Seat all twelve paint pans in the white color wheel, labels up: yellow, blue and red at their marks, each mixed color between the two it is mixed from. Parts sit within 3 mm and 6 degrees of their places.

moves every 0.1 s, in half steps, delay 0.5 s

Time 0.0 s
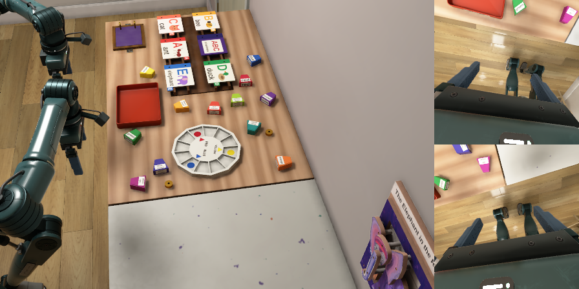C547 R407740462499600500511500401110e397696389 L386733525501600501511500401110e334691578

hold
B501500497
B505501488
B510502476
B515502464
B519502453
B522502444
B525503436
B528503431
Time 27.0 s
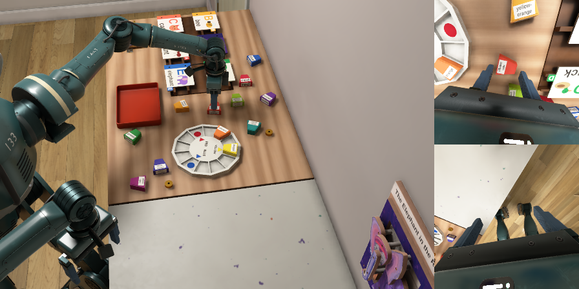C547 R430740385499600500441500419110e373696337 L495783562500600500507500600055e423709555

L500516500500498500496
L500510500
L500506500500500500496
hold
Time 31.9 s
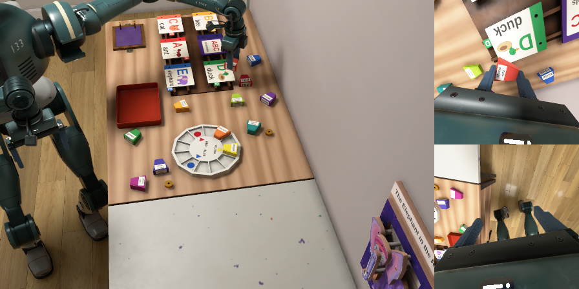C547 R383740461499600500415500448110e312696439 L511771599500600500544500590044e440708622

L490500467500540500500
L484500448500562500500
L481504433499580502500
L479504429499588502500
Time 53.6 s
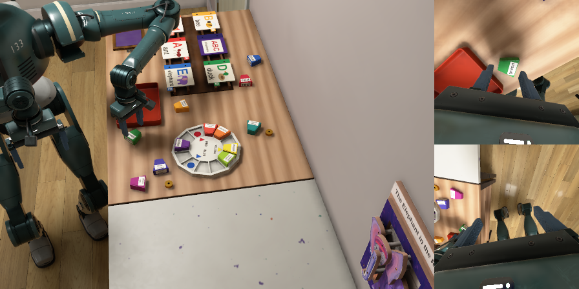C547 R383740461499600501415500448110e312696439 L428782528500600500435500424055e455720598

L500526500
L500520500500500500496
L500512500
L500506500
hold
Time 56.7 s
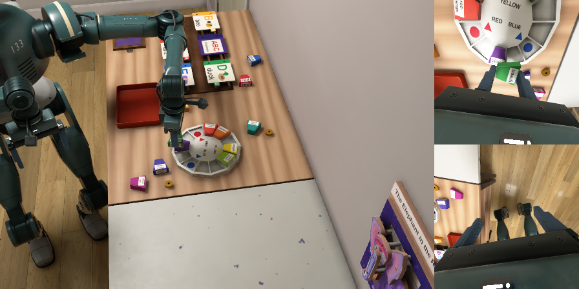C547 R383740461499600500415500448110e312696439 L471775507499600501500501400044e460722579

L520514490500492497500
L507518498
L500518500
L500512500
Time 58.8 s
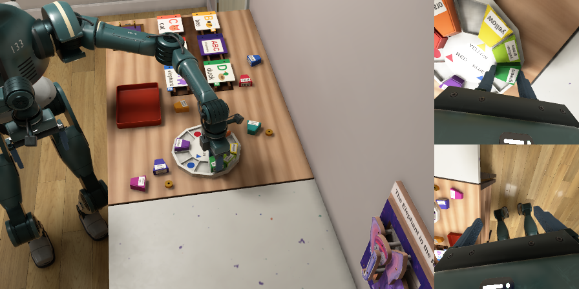C547 R383740461499600501415500448110e312696439 L495787495500600499539499408044e460728562

L500498500
L500490500
L496480499500496500500
L479468494500488500500
L458460486500476500500
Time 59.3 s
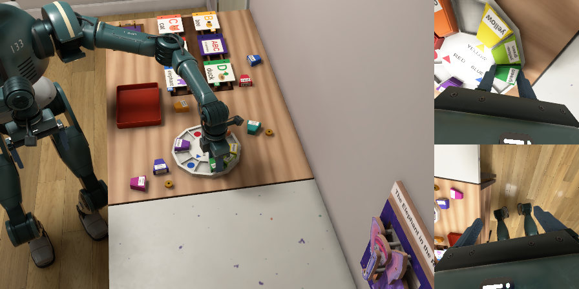C547 R383740461499600501415500448110e312696439 L495788495500600499538499408044e459728562

L429470478500460500500
L405486473502444501500e501492506
L392498470502436501500e499502494
L389500468501434498500e498506486
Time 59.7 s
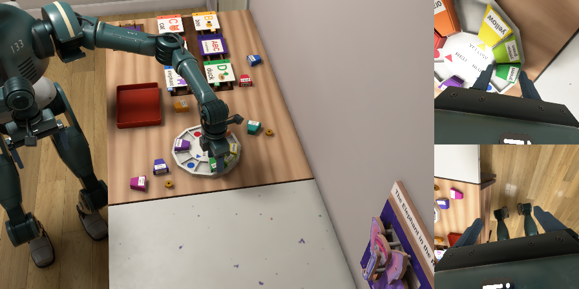C547 R383740461499600501415500448110e312696439 L494785495500600499541499409056e460727563

L386502468501432498500
L387502467500432500500
L389504468500434500500
L396508471500438500500
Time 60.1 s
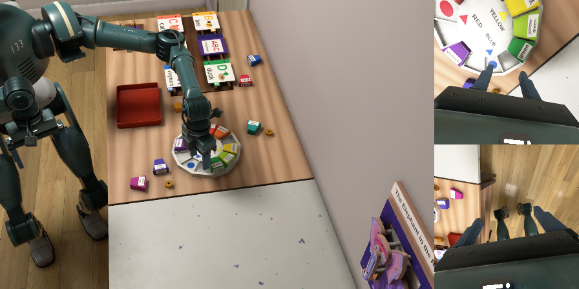C547 R383740461499600501415500448110e312696439 L477780490500600500568500427056e460726563

L420510477500452500500
L445510483502466501500
L472510491500482503500
L490508497499494502500
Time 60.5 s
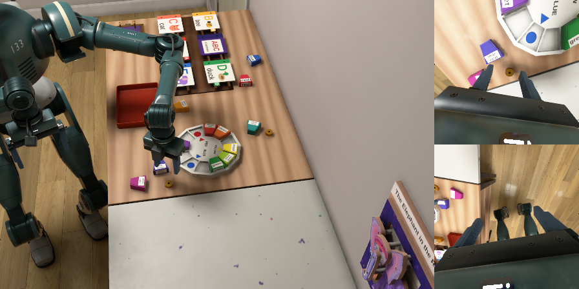C547 R383740461499600501415500448110e312696439 L453780483501600500595499468056e459728557

L497506500
hold
hold
hold
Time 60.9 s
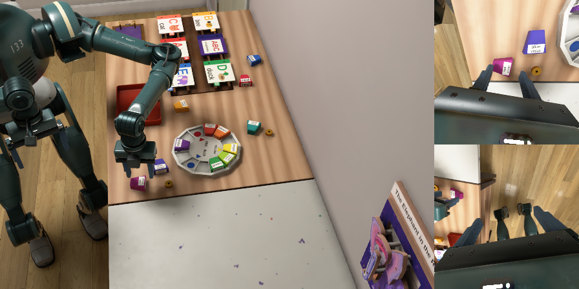C547 R383740461499600501415500448110e312696439 L437782479500600501600500499056e457731551

L501506498500498500500
L500512497
L498522499
L498526499
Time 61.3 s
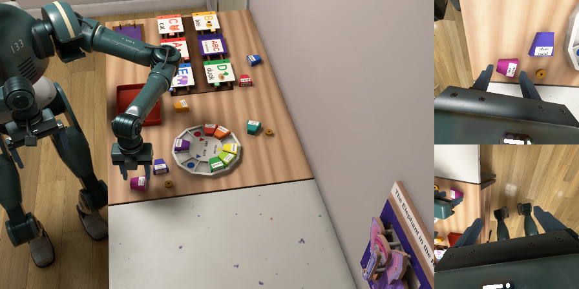C547 R383740461499600501415500448110e312696439 L436783479500600500600500500056e457731551

L500522500
L500516500500500500496
L500510500
L500506500
L500502500500500500496
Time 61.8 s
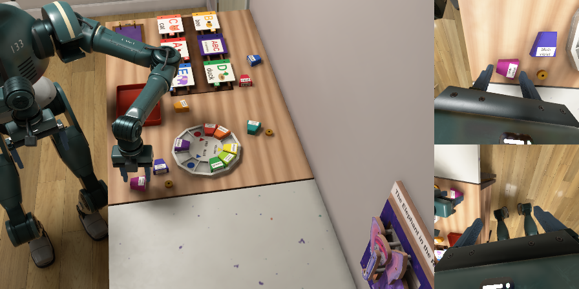C547 R383740461499600501415500448110e312696439 L436786478500600500600500501056e457733551

hold
L500500500500500500496
hold
L500500500500500500496
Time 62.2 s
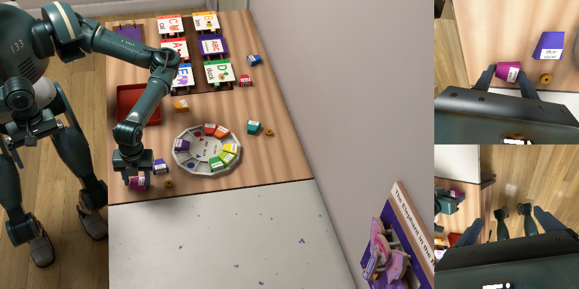C547 R383740461499600501415500448110e312696439 L436789478500600500600500501052e456734551

hold
hold
L500490500
L502476501500498500500
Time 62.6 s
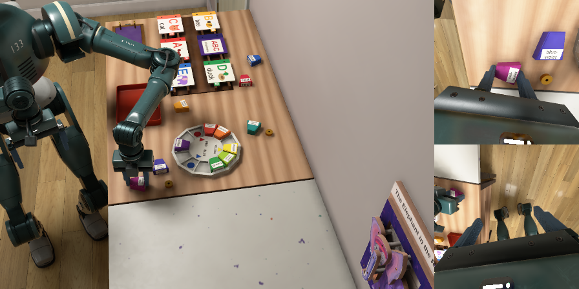C547 R383740461499600501415500448110e312696439 L436790478500600500600500501044e456734551

L505452504500492500500
L508436509500484500500
L519446525500462500500
L531468541501438498500
L540486553501420498500
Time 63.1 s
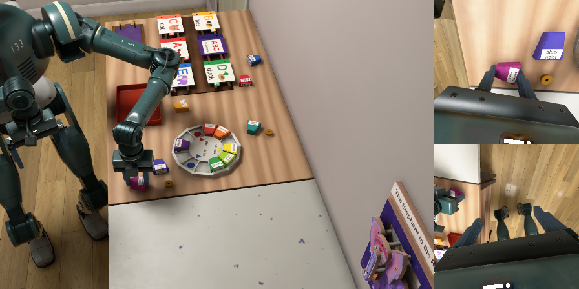C547 R383740461499600501415500448110e312696439 L436788478500600500600500501044e457733551

L545496557501412498500
L545500560500408500500
L545500560500408500500
L545500560501408498500
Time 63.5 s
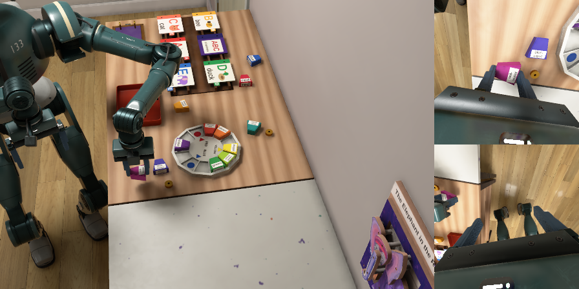C547 R383740461499600501415500448110e312696439 L439777482500600500597500522044e459729556

L546500558501408498500
L546500558501408498500
L547498561501408498500
L547498561501408498500
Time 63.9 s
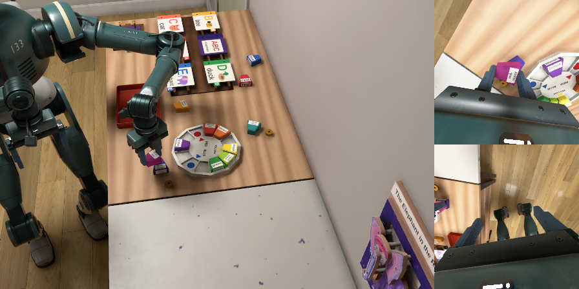C547 R383740461499600501415500448110e312696439 L449776494500600500563500577044e460728571

L546500558501410498500
L543502556501414498500
L540502553501418498500
L530504540500440500500
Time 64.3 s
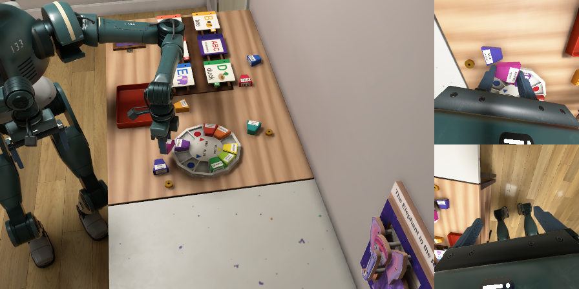C547 R383740461499600501415500448110e312696439 L459776507500600500499500600044e459725584

L519508525500462500500
L510512510501482498500
L503514502
L498514499500500500500
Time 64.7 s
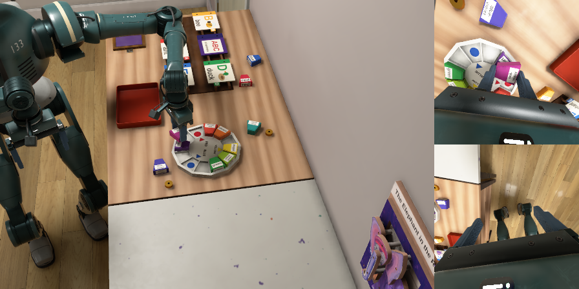C547 R383740461499600501415500448110e312696439 L469777520500600500438500579044e456721595

L498510499
L500506500
hold
hold
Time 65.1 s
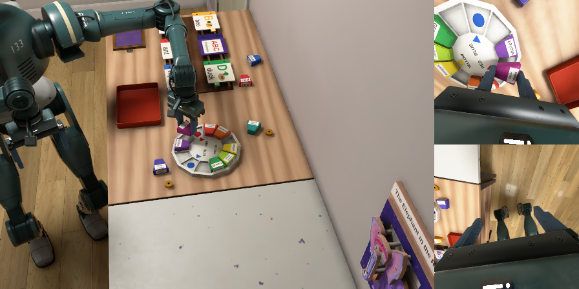C547 R383740461499600501415500448110e312696439 L473779524500600500420500561044e455720597

L500500500
hold
hold
L500504500497500500500
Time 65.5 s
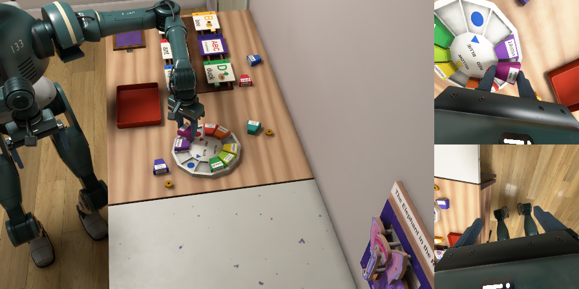C547 R383740461499600501415500448110e312696439 L472781524500600500420500561044e455721597

L499510502494500501500
L499516502
L500518500
L500520500
L500518500
L500516500
L500512500
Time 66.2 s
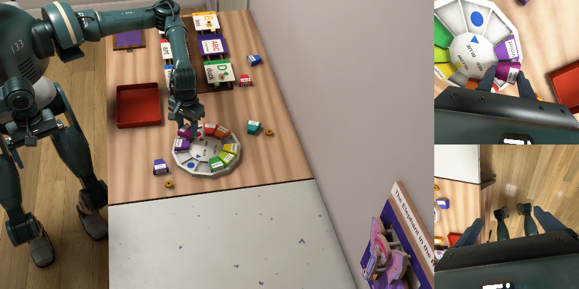C547 R383740461499600501415500448110e312696439 L472782525500600498421501561044e455720599

hold
hold
hold
L500500500499500502512
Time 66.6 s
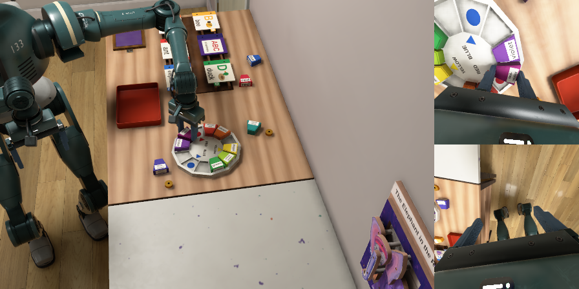C547 R383740461499600501415500448110e312696439 L473786524500600498421501561044e455721598

L500498500
hold
hold
L500496500
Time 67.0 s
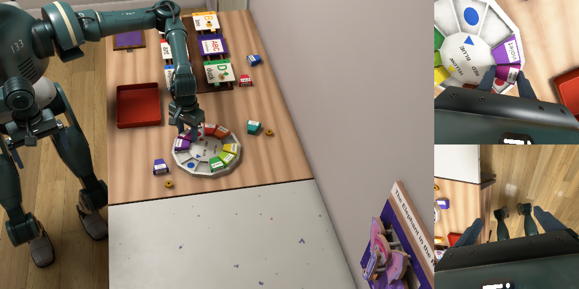C547 R383740461499600501415500448110e312696439 L472788525500600498421501561044e455721598

L502486501
L509472514500504500500
L525460537500512500500
L543460566500520500500
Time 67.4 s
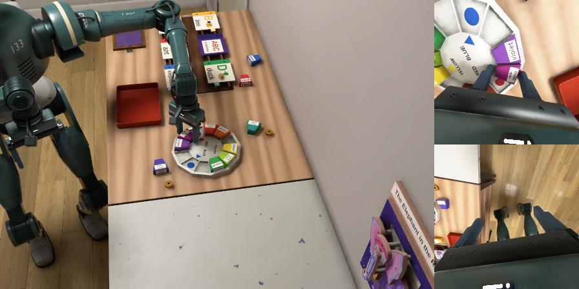C547 R383740461499600501415500448110e312696439 L472787525499600497421501561056e455721598

L561474592500528500500
L573490609502534501500
L577498614503538500500e473474545
L577500614501538498500e475480536
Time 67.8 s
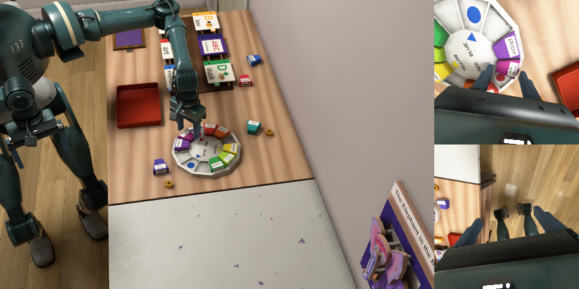C547 R383740461499600501415500448110e312696439 L475782528499600497423501564056e454719601

L575498613500538500500e479484527
L576500615500538500500e487490518
L577502614501538498500e494498508
L577502614501538498500
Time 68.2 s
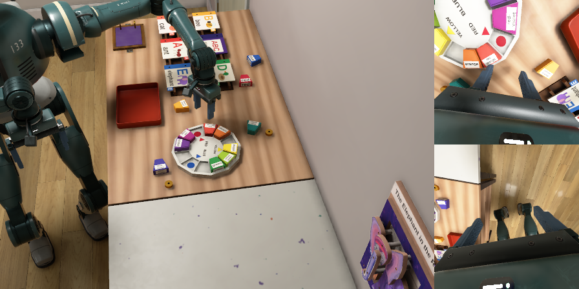C547 R383741461499600501415500448110e312696439 L490779550499600499440500580056e448711612

L576506611501538498500
L566510598501534498500
L552514577501526498500
L534514548501516498500
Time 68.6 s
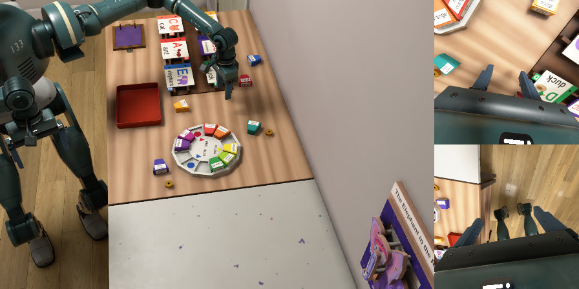C547 R383740461499600501415500448110e312696439 L507779575499600499465501594056e445709616

L517512521501508498500
L505510504
hold
hold
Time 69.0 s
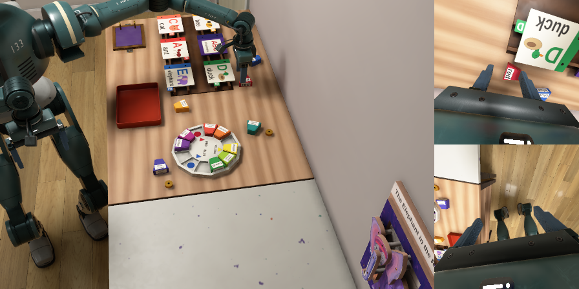C547 R383740461499600501415500448110e312696439 L521780596500600499487501599056e448712612

hold
hold
hold
hold
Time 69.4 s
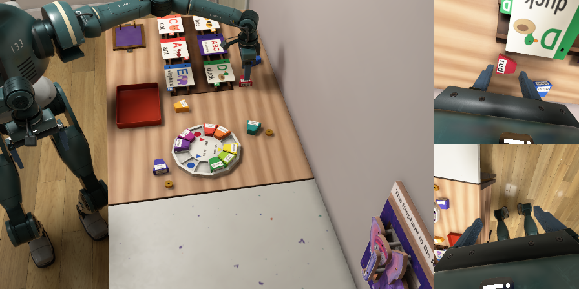C547 R383740461499600501415500448110e312696439 L523783599500600500491500600056e450714610

L501500498
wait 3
L498508499
L498516499
L500524500
L500528500
L500524500
L500516500500502500496
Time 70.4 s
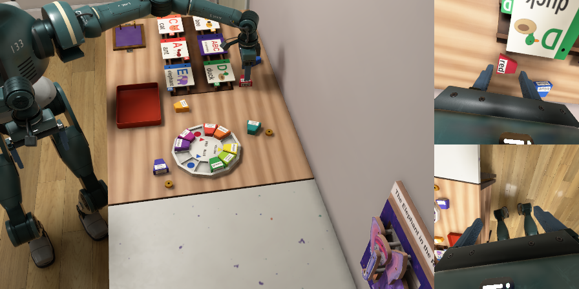C547 R383740461499600501415500448110e312696439 L523783599500600500491500600056e450714610

L500510500
L500506500500500500496
L500502500500500500496
hold
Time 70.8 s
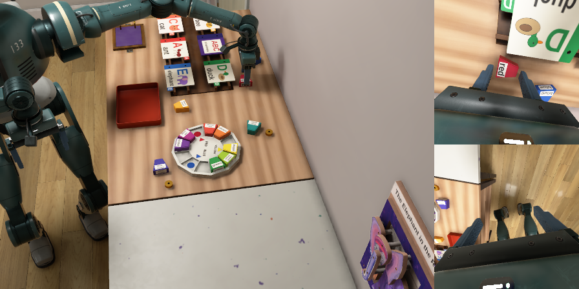C547 R383740461499600501415500448110e312696439 L523788598500600500491500600056e450715608

L500500500500500500496
hold
L500500500500500500496
hold
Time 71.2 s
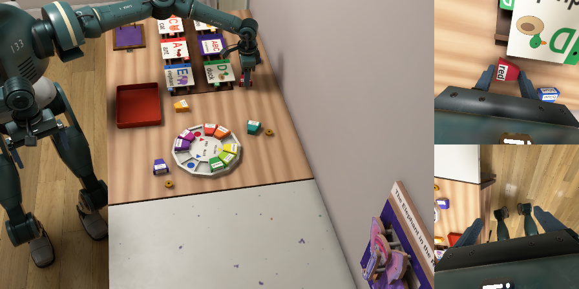C547 R383740461499600501415500448110e312696439 L523790598500600500492500600048e451715608

hold
L500490500
L500476500
L497452498500502500500
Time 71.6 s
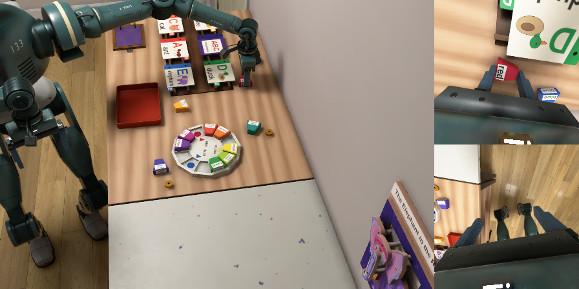C547 R383740461499600501415500448110e312696439 L523790598500600500492500600044e451715608

L494434491500510500500
L484442475500530500500
L471462455502554501500
L461482435499574502500
L456496426499586502500
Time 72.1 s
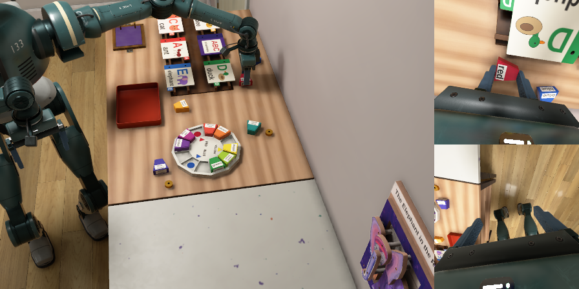C547 R383740461499600501415500448110e312696439 L523786598500600500492500600044e450714609

L451502422499592502500e494500511
L451500420499594502500
L452500421499594502500
L451502422500596503500
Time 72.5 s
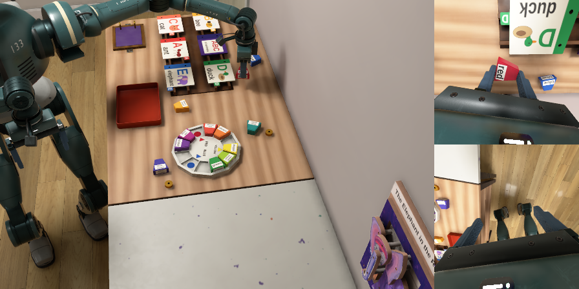C547 R383740461499600501415500448110e312696439 L518775591500600501521499598044e447710614

L452500421498594503500
L452500421499594502500
L451500422499594502500
L449502421500594503500
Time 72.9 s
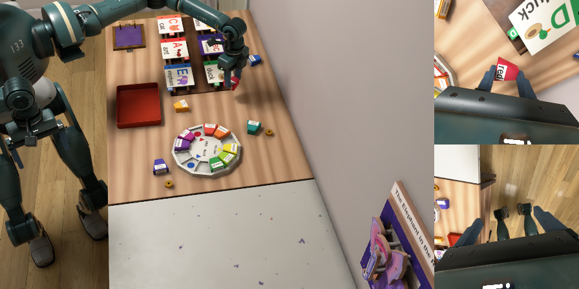C547 R383740461499600501415500448110e312696439 L508775574501600500579499562044e446710615

L452502421500594503500
L452500421499594502500
L454500425499590502500
L458502430499582502500
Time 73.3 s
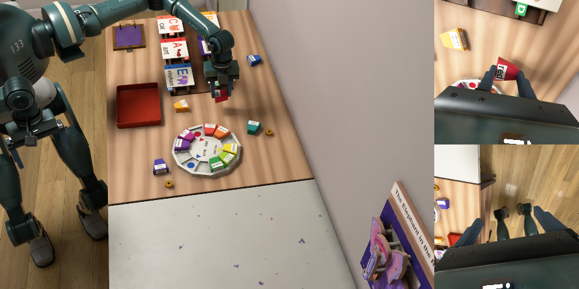C547 R383740461499600501415500448110e312696439 L497775557501600500600499495044e448711612

L467506447499562502500
L480510467499540502500
L491514486500520500500
L498516496
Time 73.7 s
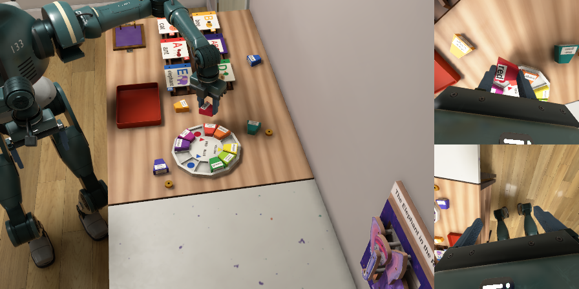C547 R383740461499600501415500448110e312696439 L487776540500600500573500432044e452715605

L500514500
L500512500
hold
L500502500
